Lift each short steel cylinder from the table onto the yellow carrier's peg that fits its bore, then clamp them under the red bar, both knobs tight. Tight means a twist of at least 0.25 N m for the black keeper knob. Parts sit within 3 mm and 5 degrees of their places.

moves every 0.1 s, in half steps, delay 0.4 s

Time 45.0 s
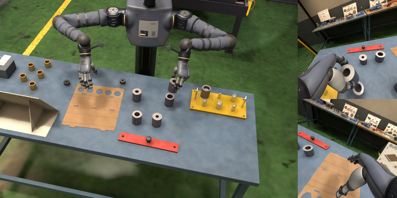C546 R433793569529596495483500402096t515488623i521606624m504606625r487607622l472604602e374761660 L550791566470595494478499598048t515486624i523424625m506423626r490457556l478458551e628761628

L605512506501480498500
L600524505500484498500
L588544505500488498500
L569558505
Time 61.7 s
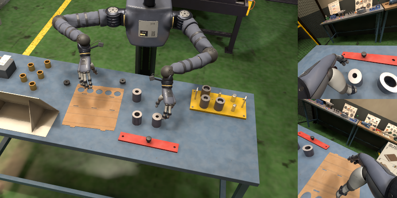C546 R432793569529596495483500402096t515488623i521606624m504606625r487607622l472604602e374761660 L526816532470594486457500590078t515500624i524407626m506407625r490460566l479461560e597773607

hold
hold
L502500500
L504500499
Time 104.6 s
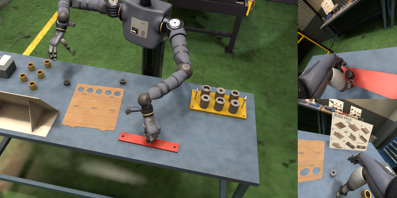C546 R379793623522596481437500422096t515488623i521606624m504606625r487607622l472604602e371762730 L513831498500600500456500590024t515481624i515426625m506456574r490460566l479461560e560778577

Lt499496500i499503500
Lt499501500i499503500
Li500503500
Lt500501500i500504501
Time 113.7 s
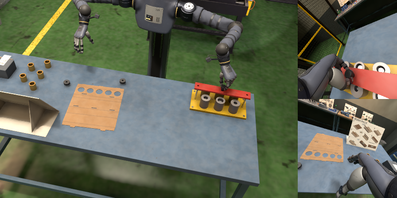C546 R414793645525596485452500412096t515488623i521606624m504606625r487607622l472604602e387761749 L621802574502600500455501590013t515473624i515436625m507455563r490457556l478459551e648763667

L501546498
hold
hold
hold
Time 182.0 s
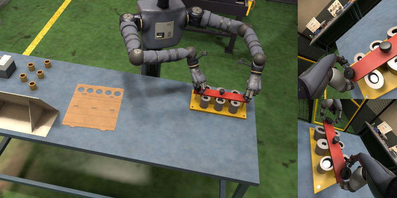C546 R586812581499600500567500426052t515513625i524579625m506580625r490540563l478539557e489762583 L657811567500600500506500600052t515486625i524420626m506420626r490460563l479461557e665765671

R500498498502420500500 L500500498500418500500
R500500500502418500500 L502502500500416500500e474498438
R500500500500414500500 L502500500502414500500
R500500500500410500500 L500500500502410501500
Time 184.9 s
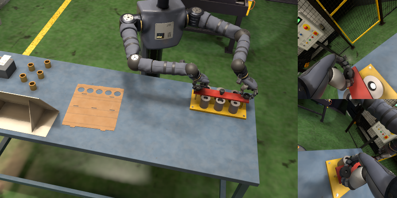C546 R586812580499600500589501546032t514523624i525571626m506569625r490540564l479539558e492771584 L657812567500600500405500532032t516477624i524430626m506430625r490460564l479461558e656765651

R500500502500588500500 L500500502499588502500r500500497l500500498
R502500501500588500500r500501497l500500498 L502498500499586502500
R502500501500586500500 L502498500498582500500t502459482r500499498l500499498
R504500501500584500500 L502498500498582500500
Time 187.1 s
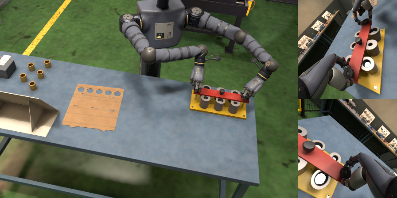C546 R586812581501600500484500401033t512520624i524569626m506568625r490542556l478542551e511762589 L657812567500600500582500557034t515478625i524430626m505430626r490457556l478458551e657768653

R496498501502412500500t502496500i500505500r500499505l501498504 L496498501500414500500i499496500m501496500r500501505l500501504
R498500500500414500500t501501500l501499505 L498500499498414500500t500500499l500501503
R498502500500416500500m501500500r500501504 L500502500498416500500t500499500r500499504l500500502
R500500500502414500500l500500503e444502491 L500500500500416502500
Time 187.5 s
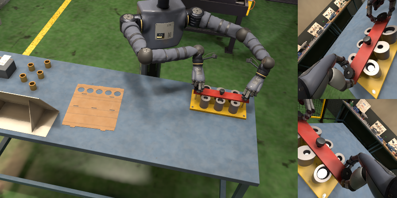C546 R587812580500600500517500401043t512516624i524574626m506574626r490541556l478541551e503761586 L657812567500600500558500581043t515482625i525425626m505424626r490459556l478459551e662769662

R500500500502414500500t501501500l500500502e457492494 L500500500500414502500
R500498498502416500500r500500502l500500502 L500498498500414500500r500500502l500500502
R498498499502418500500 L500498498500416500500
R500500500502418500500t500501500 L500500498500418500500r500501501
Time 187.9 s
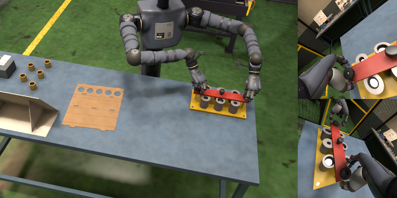C546 R586812581499600499573500431052t514513624i524579626m506579625r490540562l479539557e489762583 L657812567500600500499500600051t515486624i524420626m506420626r490459562l478460556e665766671

R501500498501418498500r500499501 L500500500502416500500l501501501
R500502500502414500500 L500502500502414500500l501501501e469496434
R500502500500410500500 L500502500502410500500
R500500500500402500500 L502500500502400500500
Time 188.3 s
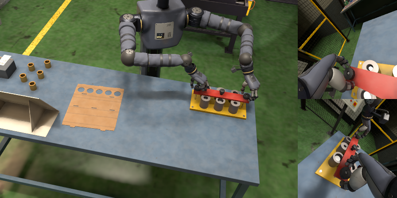C546 R586812581499600500599501487051t515513624i524579626m507579625r490541565l478539559e483762582 L657812567499600500440500580051t515486625i524420626m506420626r490459565l478460558e663765666

R500498502500410500500 L500500500502410501500
R500498502500448498500 L498502500502448501500
R500500500500484500500
R498500500 L497498505502498500500
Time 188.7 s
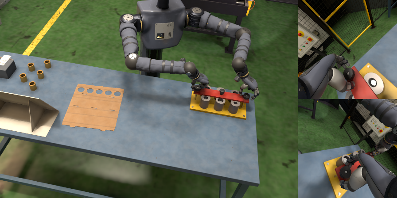C546 R586812580500600500583500556050t515514624i524579626m507579625r490540566l478539560e495770584 L657812566500600499402500520051t515486625i524420626m506420626r490460566l479461559e654766648

L497498503
hold
Rt500503500i500497500m500497500 Lt500497500i500503500m500503500
Rt500511500i500489500m500489500 Lt500489500i500511500m500511500
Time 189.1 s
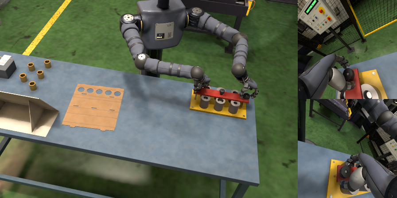C546 R587812580500600500560499580050t515514624i524579626m507579625r490540566l478539560e501771586 L657812566500600499401500487051t515486625i524420626m506420626r490460566l479461559e650767643

R500500500500502500500t500512500i500488500m500488500e496492499 L500498500500502500500t500488500i500513500m500512500
R500498500500506500500t500511500i500487500m500487500 L500498500500506500500t500488500i500513500m500513500
R500498500500510500500t500503499i500497499m500498499 L500500502500510500500t500496499i499503499m500505499
R498500500500524500500t502520495i498490497m499492496r500501498l501500498 L498500500500526500500t501479494i498510497m500508496r500500498l500500499
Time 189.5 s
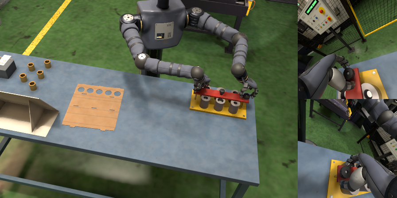C546 R586812581500600500560500580047t515515624i524578626m507578625r490540566l478539560e502771586 L657812567500600500401500487048t515485625i524422626m506422626r490460566l479461559e650767642

R498500499500544500500t504535487i497484494m499486492r500500497 L498500500500544500500t502464486i497516494m499514493r500500497l501500497e525494533
R498500499498566500500t505541483i497479493m499482492l501500497 L498500500500566500500t503458482i497521493m499518492
R500500500498584500500r500500497 L500498502500584500500r500500497
R500498502500590498500t505540483i497476492m499480492r500500497l501500497 L500498502500588500500t503459482i498523492m500521491r500500497l500500497
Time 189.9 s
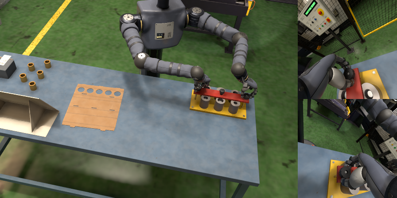C546 R587812581500600500565500576035t514520625i524570626m507569626r490540566l478539560e499770585 L657812567500600500400500494035t516480625i524430626m506430626r490460566l479461559e652767645

R500498502500586498500r500500497e452460491 L502498501498584500500e533496566
R502498501500582500500r500500497l500500498 L502498501498582500500r500500497
R502498501500580500500r500500497l500500498e493474498 L500498500499582502500t502459482r499500497l500499498
R502498501500582498500 L502498500500582502500
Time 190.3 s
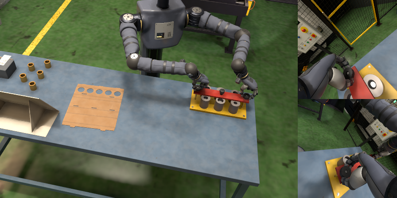C546 R586812580499600500591501541031t515524624i524571625m506569625r490540563l479539557e489768583 L657812567500600500407500537032t517477624i523430626m505430625r491460563l479461557e658766654

R502498500500584498500t507541482i497478493r500501497l500501498 L500498500500582500500
R502498500500584500500 L500498500498582500500r500499498l500499498
R504498499500584500500e553484507 L502498500499584502500
R504498501500586500500 L502498500498584500500
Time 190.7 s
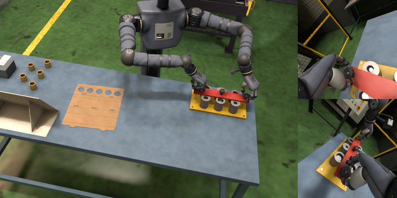C546 R586812581499600499598501481031t514523624i524569625m506568625r490540560l479539554e482761582 L657812567500600500446500584031t517477624i525431625m505430625r490460559l479461554e664766666

R504498501500584500500t508542482r499501499l500501499 L502498500498582500500r500498499l500499499
R504498499500566500500 L502498500500564500500e488504470
R504498499500544502500 L500498500500544500500
R502498500499532502500t512542482r500502499 L500498500500534500500t499459482
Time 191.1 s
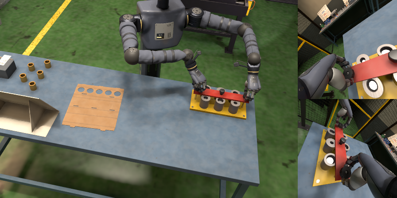C546 R586812581500600500563500422031t513522624i524569625m506568625r490541557l479540552e492758583 L657812567500600501512500599031t516477624i525431625m505430625r490459557l478459551e664768669

R502498500499530502500 L500498500500530500500
R502498500500530500500 L498498500500530500500
R502498500500532500500 L500498502500530500500t496459482m501519492
R504498499500532502500t514543482e532494512 L500498502500530500500
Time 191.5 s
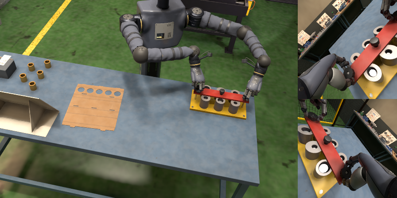C546 R586812581501600500528500404031t510522624i525568625m506568625r490541556l478541551e500758585 L657812567500600500549500587031t519477624i525431625m505431625r490457556l478458551e663768665

R504498499500530502500 L500498500500530500500e485496473
R502496500500530500500 L500498500500530500500
R502498500500530500500 L500498500500528500500
R502498500500522502500t517543482i496480493 L500498502500520500500t495459482
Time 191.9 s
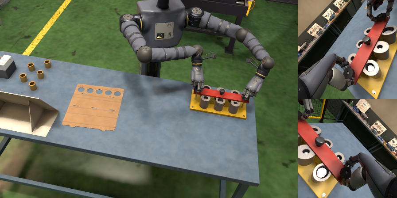C546 R586812581501600500507500400031t510522624i525568625m506568625r490543556l478541551e505759587 L657812567500600500567500574031t519477624i525431625m505432625r490457556l478458551e660769659

hold
Rt519543481
Lt492459482m500518492
hold
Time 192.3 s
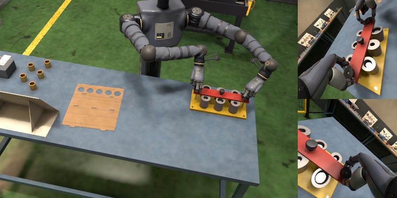C546 R586812581500600500486500401031t509522624i525567625m506568625r490543556l478541551e510758589 L657812566500600499581501559031t520477624i525431625m506432625r490457556l478458551e657769653

Rt516536487i497483495m499485494 Lt495466488i497519495m500515494
R504498499500502500500t506514497i499493498m500494498 Lt496487497i499507498m500506498
R504498499500500500500t499499500i500501500m500501500 L500498502500500500500t500501500i500499500m500499500
R502498500502496500500t500498500i500502500m500502500 L500498502502496500500t500502500i501498500m500498500
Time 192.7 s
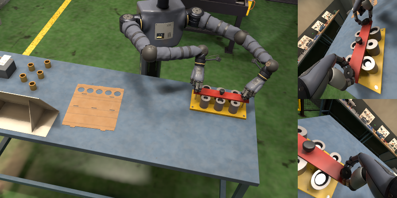C546 R586812581500600500483500401031t509522624i524568625m506568625r490543556l478541551e511758589 L657812566500600499582501557031t521477624i524431625m506432625r490457556l478458551e657769652

R500498502502492500500t501498500i500504500m500503500 L499498502500492500500t500503500i500497500m500497500
R499498502500482502500t502497500i500504500m500504500 L499498502500480500500t500503500i500497500m500497500
R498498500500470502500t504491500i500510500m500511500r500499502l501498502 L499498502500468500500t497510500i500491500m501490500r500502503l500501501
R496498501500462502500t504494500i500508500m500509500r500498506l500498505 L499498502500464500500t496507500i500494500r500502506l501502505
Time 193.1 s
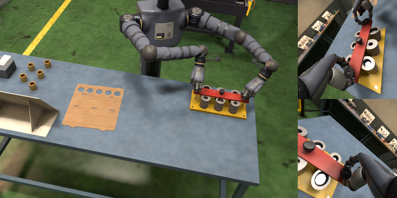C546 R586812580500600499484499401033t508520624i524568625m506569625r490543556l478541551e511758589 L657812566500600499582500557033t521478625i524429626m505431626r490457556l478458551e657769652

R496500499500464500500t504497500m500505500r500499505l501498505 L497500503500464500500t495504500m501495500r500502506l501501504
R498500499500476500500t503501500r500499503l500499503 L496500501500476500500i499500500r500500503l501501506
Rr500498504l500500502 Lt498499500r500500502
Ri499500500l500500502 Lr500500502l500501504
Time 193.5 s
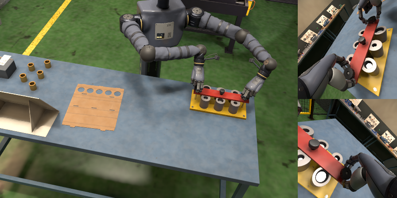C546 R586812581500600500498500400043t510516624i524574625m506574625r490543556l478541551e508758588 L657812567500600500573500568043t521483625i524425626m505426626r490458556l478459551e659769657

Rt501501500 Ll500500502
Rr500500502l501500502 Lr500500502
Lr500500502
R499498502r500501501 Lr500500502
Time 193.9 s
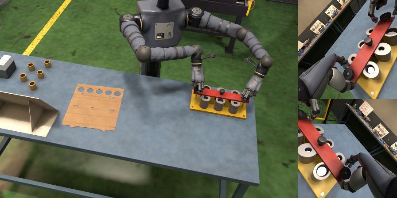C546 R586812580500600500516500401052t514513624i524579625m506580625r490541562l478539556e503758586 L656812567500600500560500580051t516487625i524421626m506420626r490459562l479461557e662769662

R499498502r500501501l500500501 L500498502
hold
R498500500
L498498500
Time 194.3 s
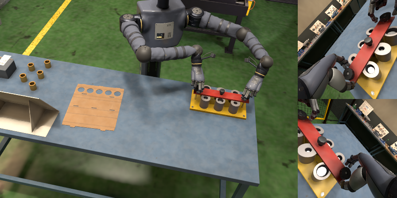C546 R586812581500600500516500401051t515514624i523579625m506580625r490540565l479539559e503758586 L656812567500600500560500580051t516486625i524421626m506421626r490460565l479461559e662769662

hold
Rt500508500i500493500m500492500 Lt499492500i500508500m500508500
Rt500512500i500488500m500488500 Lt499488500i500512500m500513500
Rt500512500i500488500m500488500 Lt500488500i500513500m500513500
R500498500500502500500t500503501i500488500m500488500 Lt500489500i500512500m500507500
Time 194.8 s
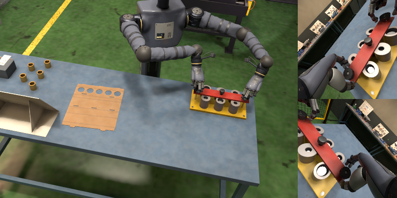C546 R586812581500600500516500401051t515514624i523579625m506580625r490540566l479539560e503758586 L656811567500600500560500580051t516486625i524421626m506421626r490460566l479461559e662769662

Rt501505499i500498499m500498499 Lt501494498i499504498m500505497
Rt502522494i499491497m500492496r500500498l500501498 L500502502500502500500t502477493i498511496m499512495r500500498l500500498
Rt504538486i498485494m500486492r500500497l501500497 Lt504462485i497518493m499519491r500500497
R500500502500502500500t504542483i497481493m500482491 Lt504459483i497521493m499521491l501500497
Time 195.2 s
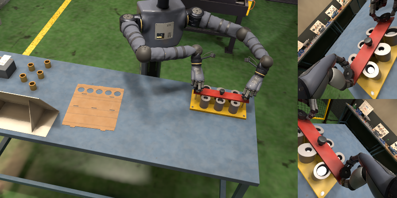C546 R586812581500600500516500401035t515521624i524571626m506570626r490540566l479539560e503758586 L656811567500600500560500580035t515479625i524430626m506428627r490460566l479461559e662769662

Rt504542483i497478493m499480491r500500497l501501497 Lt504459483i497522493m499523491r500500497
Rt504541483r500500497l501500498 L500498500500502500500t504461484i497521493m499522491r500500497l501499498
R500498500500506500500l500500498 L502498500500506500500t503469489i498517495m500518493l501499498
R500498498500516500500r500500497l500500498 L502498500500516500500t504465486i498519494m501520492r500500497l500500498
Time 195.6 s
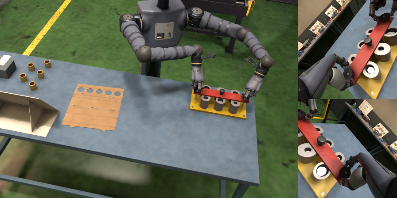C546 R586812581500600500515500401033t515522624i524570625m506569625r490540564l479539558e503758586 L656811567500600500561500579032t515477624i524431625m506429626r490460564l478461558e662769662

R500498498500526500500 L502498500500526500500t504461484i498521493m501522491l500500498
R498498499500530500500t507541483r500501497l500501498 L500498500500530500500t502460482i497523492r500499497l500500498
R498498499498530500500 L498498500500530500500t500460483m499522491l500499498e486492469
R496498499498530500500 L497498503500530500500t497460483
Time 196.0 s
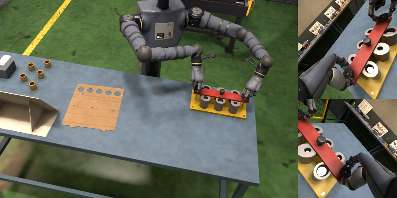C546 R586812581500600500512500401031t514523624i524570625m505568625r490540561l479540555e504758586 L656811567500600500563500578031t515476624i523431625m505429626r490460561l479460555e661769662

R496498501500526500500t513541483r499501498l500501498 L497498503500526500500r499499498l500499499
R496498499500516500500
Rt517541483m500479491 L499498502502506500500t493460482l500499499
R494498501500504500500r500502499 L499498504500506500500
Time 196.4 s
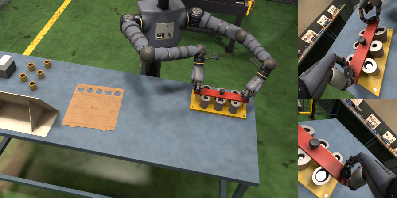C546 R586812581500600500493500400031t509523624i525568625m505569625r490541558l479540553e509759588 L657811567500600500577501564031t521476624i524431626m506430625r490459558l479460553e659769656

R494498501500506500500 Lt491460482r500498499
R496498501t518541482 L497498503500504500500
Lt490460482
R496498501500504500500 L497498503500504498500
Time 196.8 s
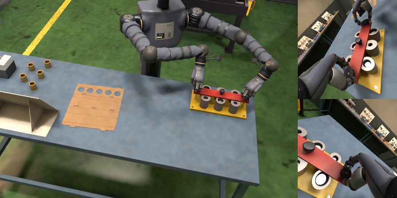C546 R586812581500600500482500402030t507523624i525567625m506569625r490542556l478541551e511760589 L657811567499600500583500556030t523476624i523431626m504432625r490458556l478458551e657768652

R496498501500506500500t519542482i495480493 L497498503500506498500t490460482
hold
Lt489460482m502520491
R496498501500506500500t519542481 L499498502500506500500
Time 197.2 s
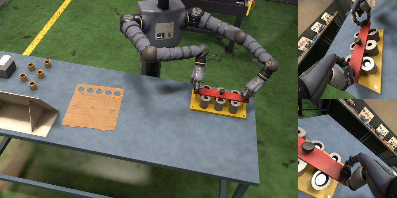C546 R586812581500600500481500402030t508523624i525567625m507569625r490543556l478541551e512760589 L657811567499600500584501554030t522476624i523431626m504432625r490457556l478458551e657768652

hold
R498498500500506502500 L497498503500506500500
Rt520543480i496478492
hold
